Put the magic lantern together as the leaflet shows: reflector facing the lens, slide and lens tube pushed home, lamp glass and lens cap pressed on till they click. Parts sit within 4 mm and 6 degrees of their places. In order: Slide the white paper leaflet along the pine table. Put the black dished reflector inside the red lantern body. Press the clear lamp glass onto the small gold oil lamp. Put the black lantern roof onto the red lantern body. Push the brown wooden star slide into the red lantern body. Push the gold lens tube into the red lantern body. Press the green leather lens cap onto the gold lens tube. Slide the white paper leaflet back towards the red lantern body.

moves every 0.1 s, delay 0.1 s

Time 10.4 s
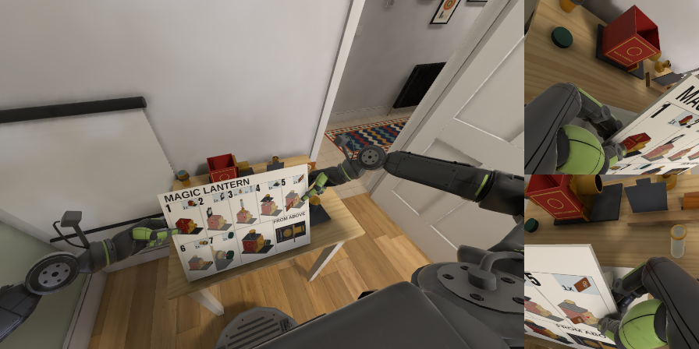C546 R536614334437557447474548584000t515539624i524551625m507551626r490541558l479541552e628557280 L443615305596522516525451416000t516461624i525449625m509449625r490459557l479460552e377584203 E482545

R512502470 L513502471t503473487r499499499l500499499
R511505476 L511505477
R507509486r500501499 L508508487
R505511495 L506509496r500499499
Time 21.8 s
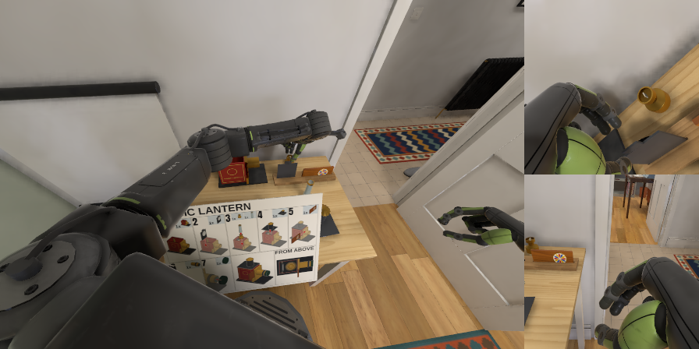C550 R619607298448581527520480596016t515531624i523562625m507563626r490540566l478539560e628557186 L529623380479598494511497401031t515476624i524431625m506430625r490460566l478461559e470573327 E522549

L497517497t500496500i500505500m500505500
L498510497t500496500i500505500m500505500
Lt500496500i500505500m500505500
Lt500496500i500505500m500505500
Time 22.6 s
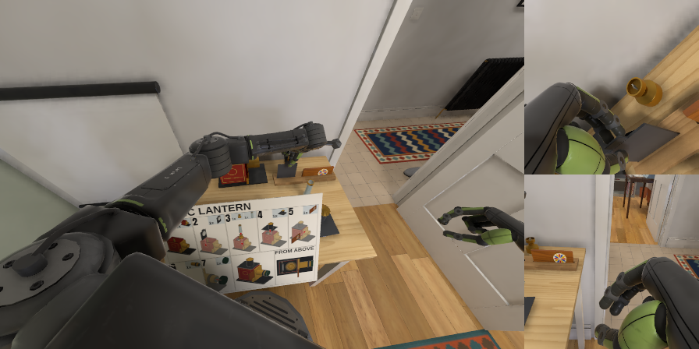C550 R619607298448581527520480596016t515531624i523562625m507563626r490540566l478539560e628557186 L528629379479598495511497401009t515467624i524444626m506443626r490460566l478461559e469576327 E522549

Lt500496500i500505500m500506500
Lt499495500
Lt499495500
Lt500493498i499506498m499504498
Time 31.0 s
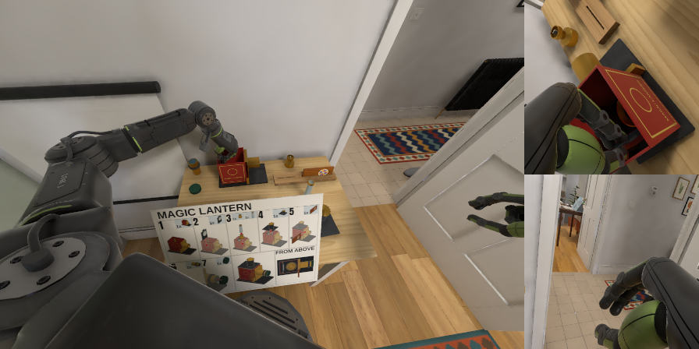C550 R621587298481579558547456577016t515531624i523562625m507563626r490540566l478539560e623547173 L461627381463591517408465485005t516466624i523448626m506445625r490458557l478459551e406567315 E522549

Lt499507501i501485499r500501504l501502506
L501497497i501494499l501500503
L500487497t498507501i500502500r500500502l500500503
L499476497500498500500i500505500l500500502
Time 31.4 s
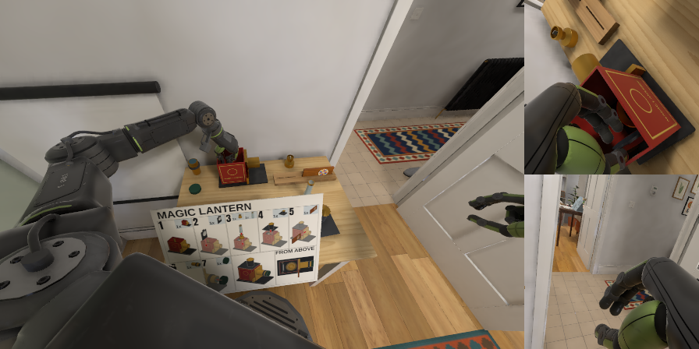C550 R621587298481579558547456577016t515531624i523562625m507563626r490540566l478539560e623547173 L461625381463591517408465485015t516468623i524436625m506440625r490459561l478460557e405567315 E522549

L497474496500493498500t499507501r500500502
L495478494499487496500t500501501r500500502
L492483493498484495500t501494500r500500502l501500501
L491487492498483495500r500500502
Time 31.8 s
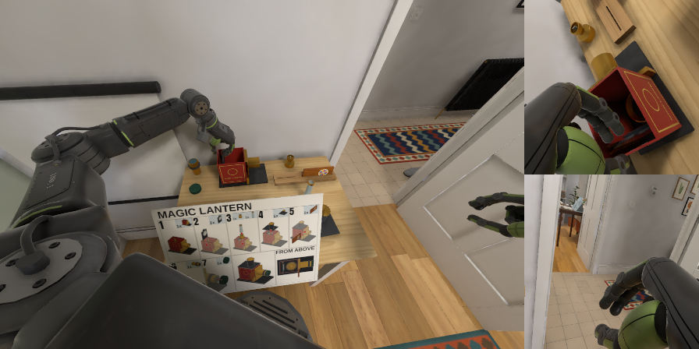C549 R621587298481579558547455576016t515531624i523562625m507563626r490540566l478539560e623547173 L459615379465593510410469470017t515472625i524439625m506440625r490459564l478460558e402564313 E522549

L490490491499482495500
L489491490499482495500t500498500r500501501l500501501
L488492489498482495500r500501501
L487494488498482494500
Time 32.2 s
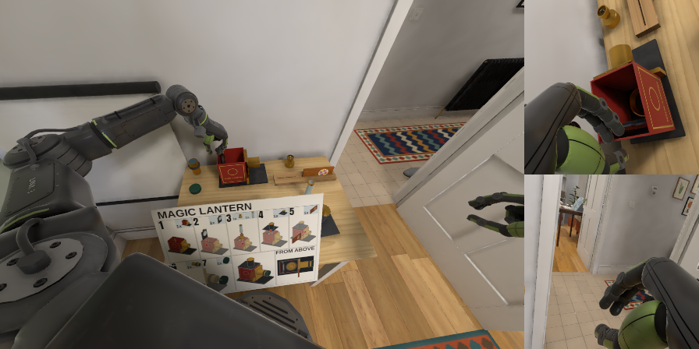C549 R621587298481579558547456576016t515531624i523562625m507563626r490540566l478539560e623547173 L454611375472596499419475446013t515467624i524439625m506440625r490460566l479461560e396562308 E522549

L487496488499482494500
L487496489499483495500
L487496489498483495500
L487496488498482495500
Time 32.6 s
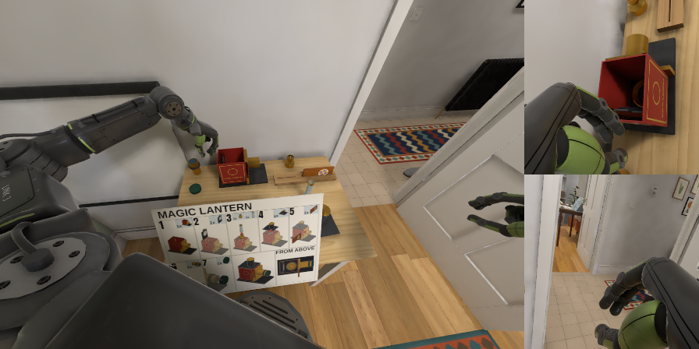C549 R621587298481579558547456576016t515531624i523562625m507563626r490540566l478539560e624547173 L448610371482598490435480427013t515467624i524439625m506440625r490460566l478461560e390559301 E522549

L488497489498484495500
L489497490499486495500
L492497492499489497500
L495498494499492498500
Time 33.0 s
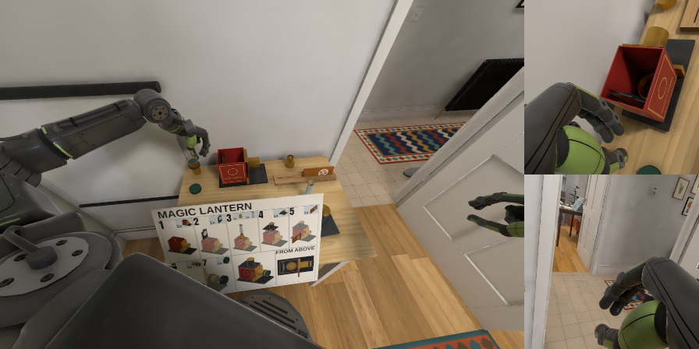C549 R621587298481579558547455576016t515531624i523562625m507563626r490540566l478539560e624547174 L443609367491598485451483415013t515467624i524439625m506440625r490460566l478461560e385556295 E522549

L498499496
L500499497500499500500
hold
hold
hold
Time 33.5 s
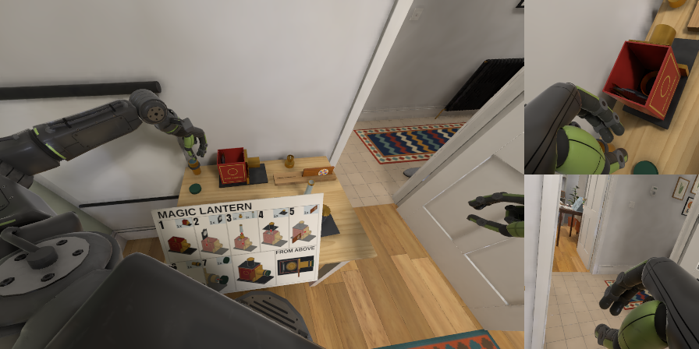C549 R621587298481579558547456576016t515531624i523562625m507563626r490540566l478539560e624547174 L442608367492598484454483413013t515467624i524439625m506440625r490460566l478461560e384556294 E522549

B500500504
B501500512
B502500522
B503500531
B504500539
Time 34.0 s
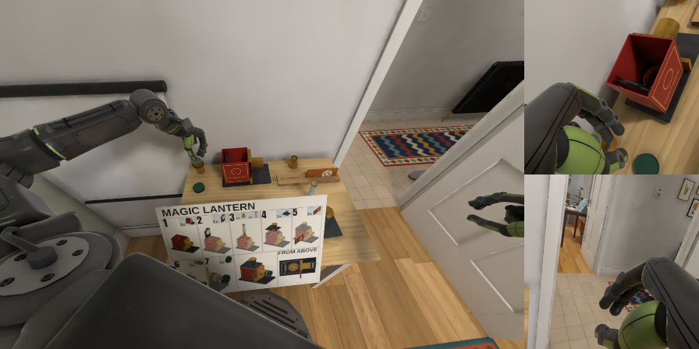C549 R621587298481579558547455576016t515531624i523562625m507563626r490540566l478539560e624547176 L442608367492598484454483413013t515467624i524439625m506440625r490460566l478461560e384556293 E522549

B505501547
B506501555
R500501498 B507501562
B507501567
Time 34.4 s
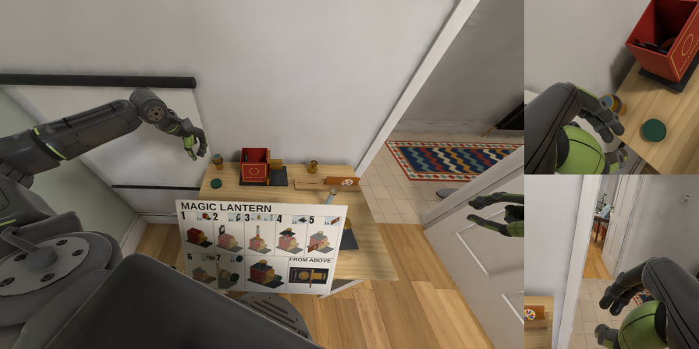C549 R621587298481579558547456576016t515531624i523562625m507563626r490540566l478539560e625547177 L442608367492598484454483413013t515467624i524439625m506440625r490460566l478461560e383556291 E522549

B507501571
L501500498 B507501575
B508501578
B508501579
